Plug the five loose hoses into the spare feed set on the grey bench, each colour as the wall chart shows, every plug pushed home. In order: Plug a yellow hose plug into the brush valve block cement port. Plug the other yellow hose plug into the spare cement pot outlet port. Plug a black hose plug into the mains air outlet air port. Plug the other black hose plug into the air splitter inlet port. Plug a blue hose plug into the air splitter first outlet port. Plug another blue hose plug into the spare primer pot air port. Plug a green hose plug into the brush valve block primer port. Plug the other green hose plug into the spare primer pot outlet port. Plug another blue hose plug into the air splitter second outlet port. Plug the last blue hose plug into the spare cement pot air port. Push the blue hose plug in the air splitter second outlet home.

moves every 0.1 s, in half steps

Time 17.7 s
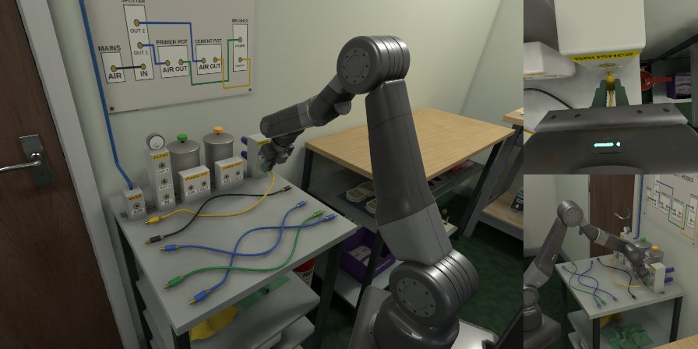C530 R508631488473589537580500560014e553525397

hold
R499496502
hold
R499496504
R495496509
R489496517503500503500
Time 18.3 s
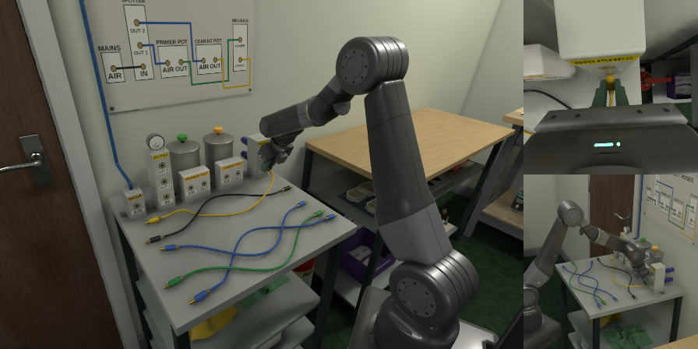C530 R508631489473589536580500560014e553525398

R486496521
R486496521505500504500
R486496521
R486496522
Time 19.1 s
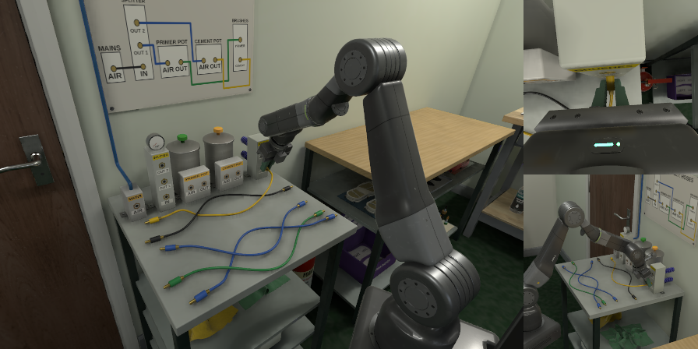C530 R507631490473589536580500560014e552526399

R503496497502500501500
R507496492
R507496492
hold
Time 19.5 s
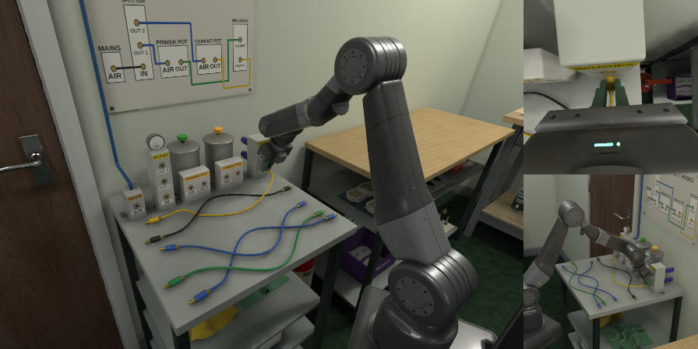C530 R507631490472589537580500560014e553525398

hold
R507496492498500499510
hold
hold
hold
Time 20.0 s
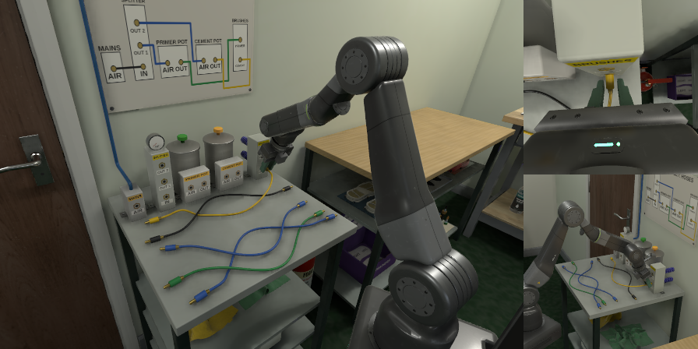C530 R508631489472589536580501560024e553525397

R505484491
R509464482
R507444464501492498500
R493436444501478498500
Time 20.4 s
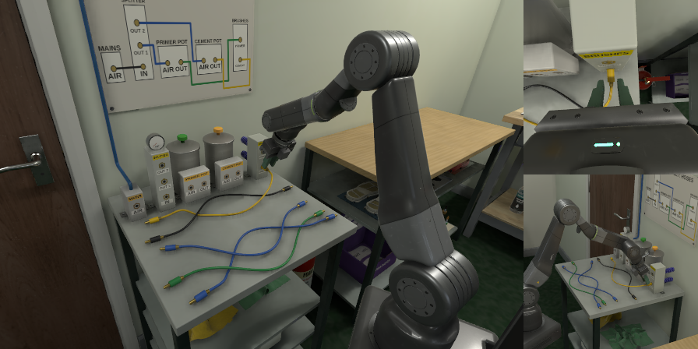C530 R510626486472589536580500561024e556521392

R472442430498470499500
R451460425498466499500
R435478428498464499540
R425488430500462500540
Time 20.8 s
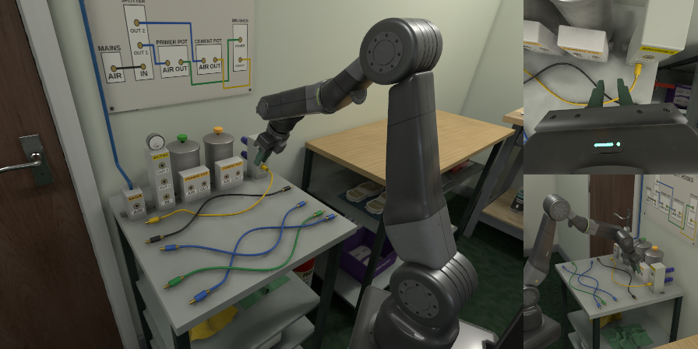C530 R500616470465589528561500579024e558517383

R422494434500464500540
R420496433500464500540
R419498435498464499540
R419498435498464499540
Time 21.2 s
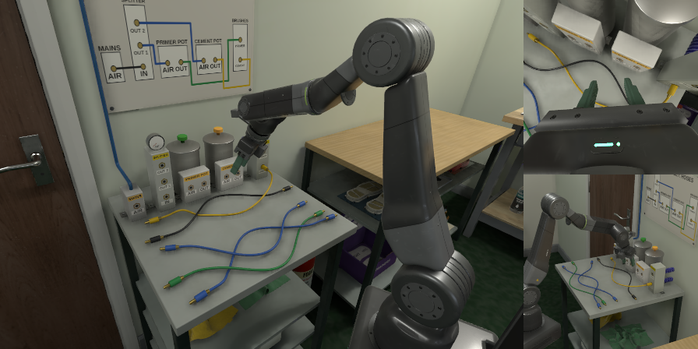C530 R483615457459590517538500592060e554517380

R419498435498464499522
R419500435500464500500
R421498437500464500500
R421498437500464500500
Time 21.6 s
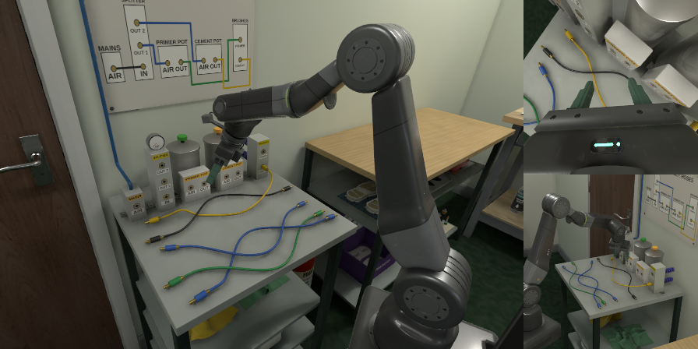C530 R465615443457590506512500599064e547519379

R421498435500464500500
R421498435500464500500
R421504435500464500500
R422512438498464499500
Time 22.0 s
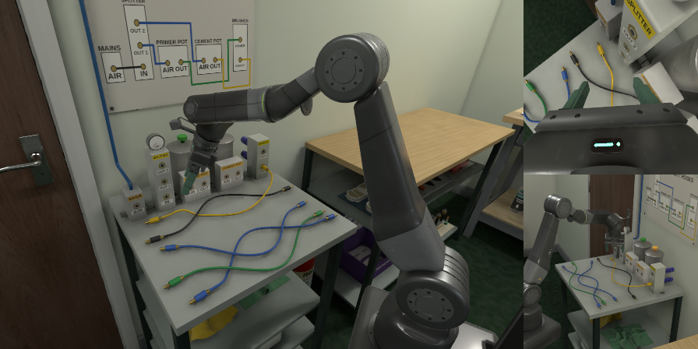C530 R448615430458591494485499599082e537524378

R429526443498464499500
R441544451500464500500
R459550462499466502500
R477546477499470502500
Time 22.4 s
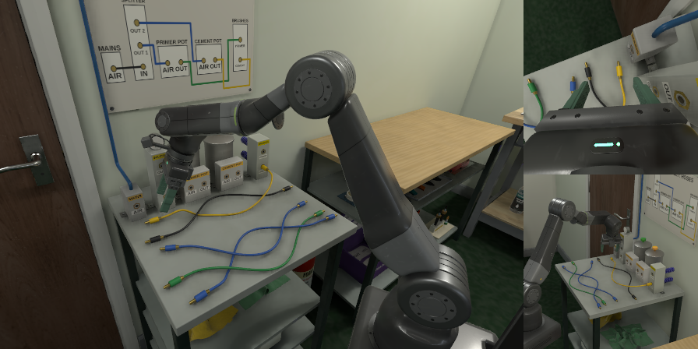C530 R435624419462591483460500592082e526531379

R491530488500480500500
R499514496500492500500
hold
hold
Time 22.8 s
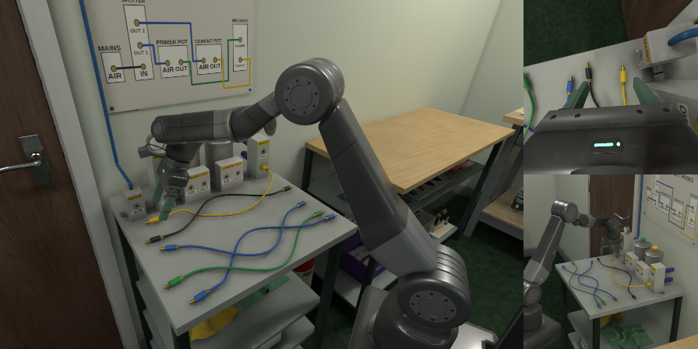C530 R433628418463591479452500588082e523534380

hold
hold
R502498501
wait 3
R494516500501502498491
R486536497503504497500
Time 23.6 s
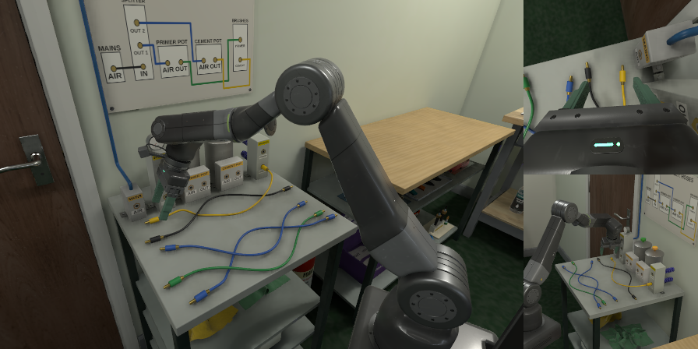C530 R433629418463591480453500588082e522534380

R484546496504506495500
R490544498504508495500
R496542501501506496500
R498536499501504496500
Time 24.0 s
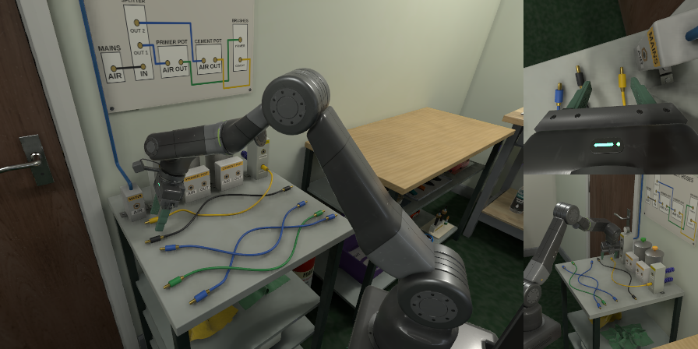C530 R430639418466593483457500590073e517539381

R501520498501504498500
hold
R503500499
R503500499500500500460
R503500499500500500460
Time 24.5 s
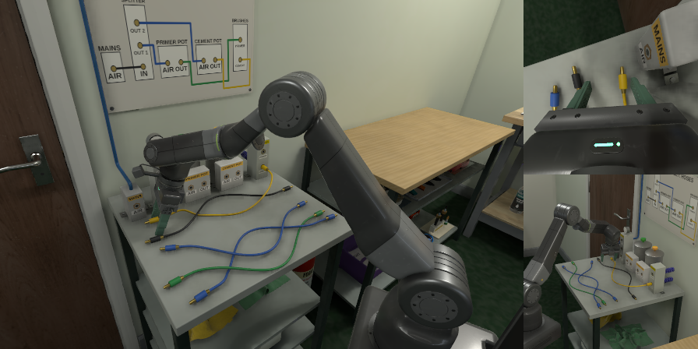C530 R430642418466593484458500591073e516540381

R503500499500500500460
hold
R501500498500500500460
R500500500500500500468
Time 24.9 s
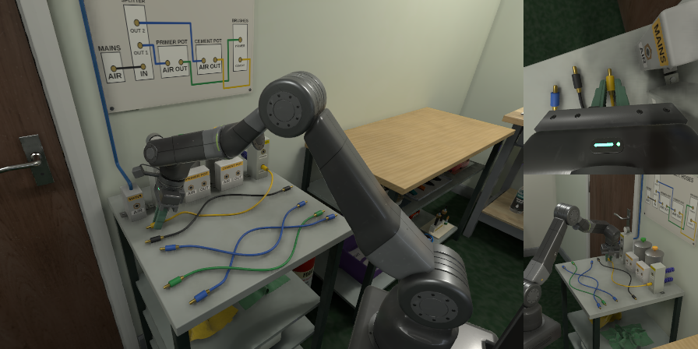C530 R430642418466593484458500591014e516540380

hold
hold
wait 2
R508476501500504500500
R515446501500510500500
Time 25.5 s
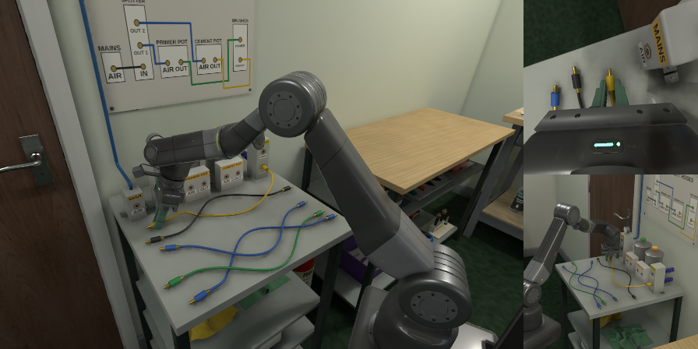C530 R430640418466593485459500591014e517539380

R521418501499520502500
R525406501499528502500
R534402506499532502500
R543406511499532502500
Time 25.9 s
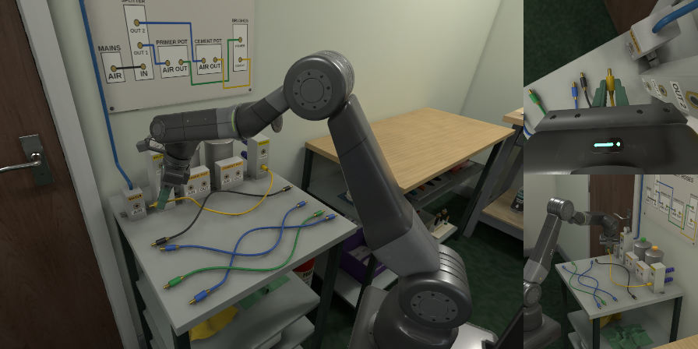C530 R436622419463592491477500597014e528529375

R556418522499532504500
R568432531501534503500
R579450539501534503500
R586468546499532502500
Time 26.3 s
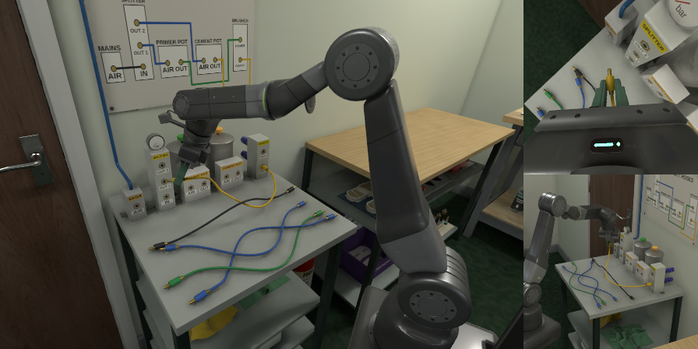C530 R449607425459591501502500600014e542519371

R589484549499532502500
R588494551501534503500
R590498552501534503500
R592500552501532503500
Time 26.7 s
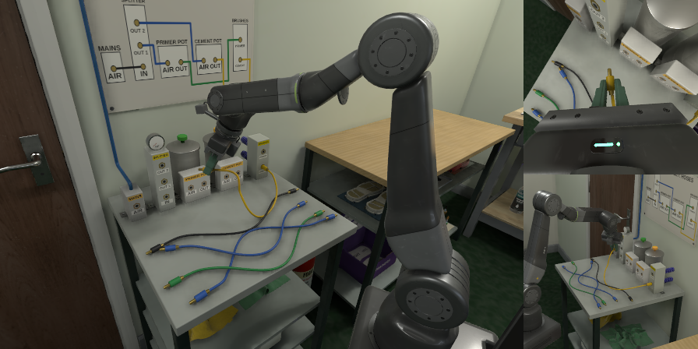C530 R468605436458590511526500597014e554515370

R590502552502532501500
R587506553502534501500
R579518558502534501500
R569532561501534503500
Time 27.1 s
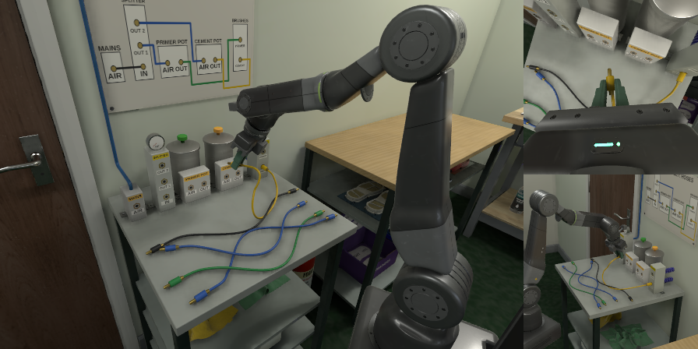C530 R486607448461590521549500587014e561513370

R550554563501534503500
R531568560502532501500
R510574555504532501500
R496572545504532501500
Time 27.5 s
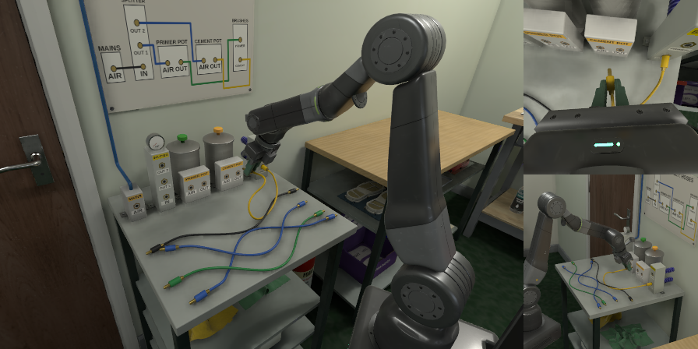C530 R494620461466589531568500573014e556516379

R491560531504528501500
R491542520502524501500
R493520508502514501500
R497506501
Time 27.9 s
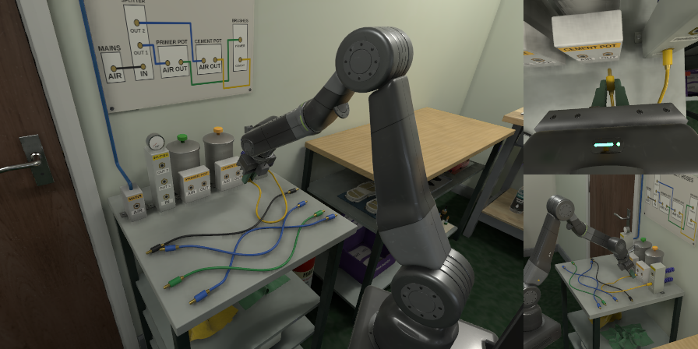C530 R492630466472588538580500560014e549521384

hold
hold
hold
R490498511505500504500
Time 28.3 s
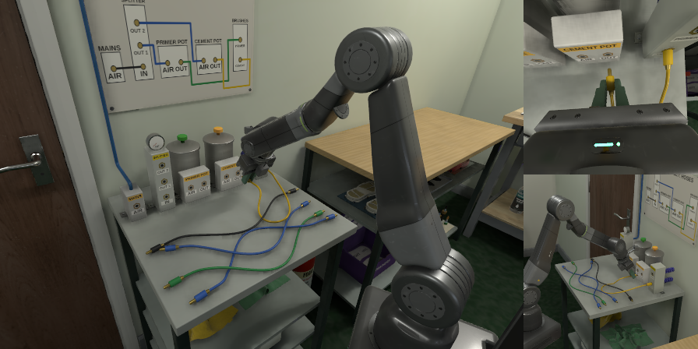C530 R492630466472588538580500560014e549521384

R480498525510500508500
R480500527508500507500
R484498522
R488498517
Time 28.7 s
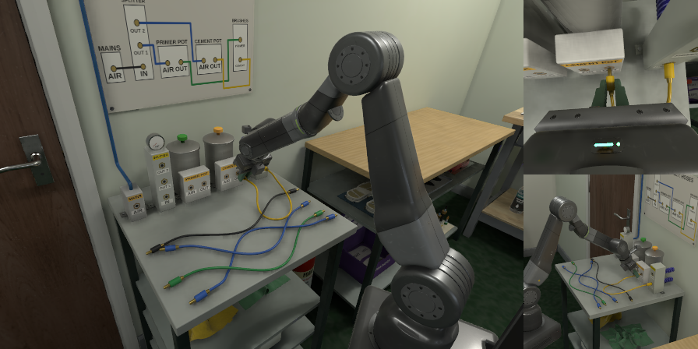C530 R488631471468585542580500560014e546523387

R488498515502500501500
R491500512
hold
hold
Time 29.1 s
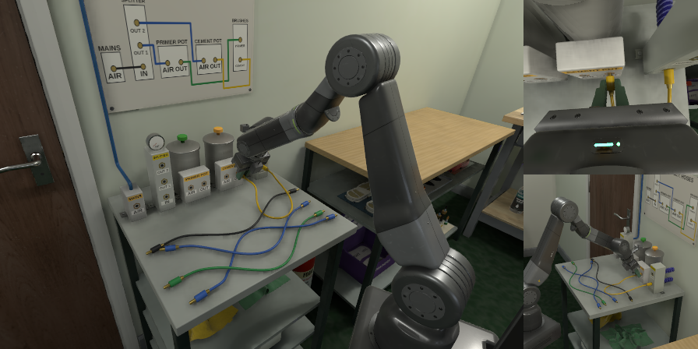C530 R487630473468585542580500560014e545523388

R491500512
R485500518
R481500523503502503500
R484500522505500504500
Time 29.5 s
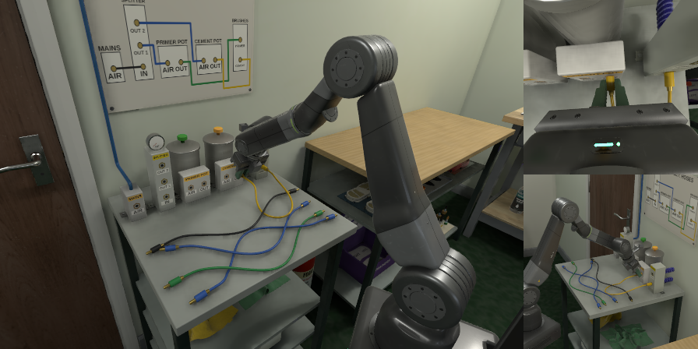C530 R486630474469585542580500560014e544524389

R481500523
R480500525
hold
R481500523
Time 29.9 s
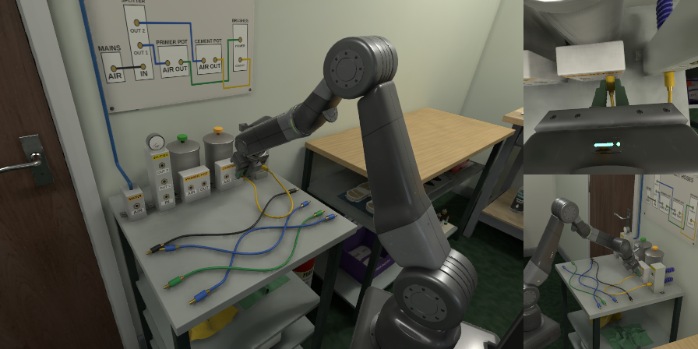C530 R486630474469585542580500560014e544525389

R488500515505500504500
R495500507503500503500
R500500500502500501500
R503500497500500500500
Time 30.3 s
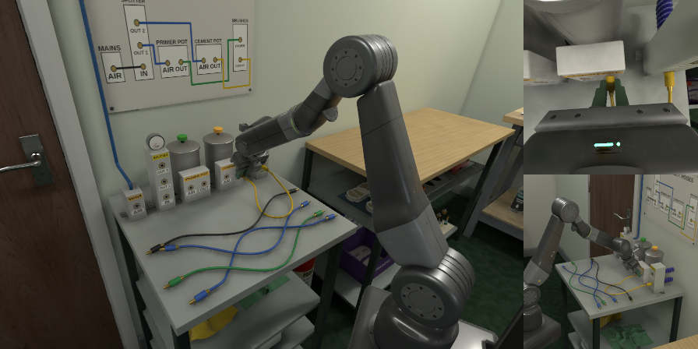C530 R486630474469585542580500560014e545524389

R503500497
R503500497
hold
hold
R503500497500500500510
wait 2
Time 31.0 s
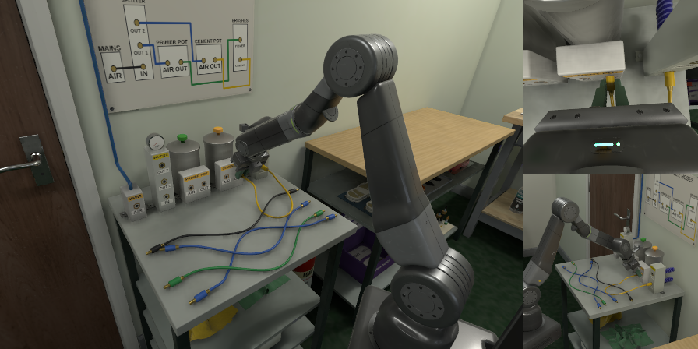C530 R486630474468585542580500560014e545524388

hold
hold
hold
R505486491
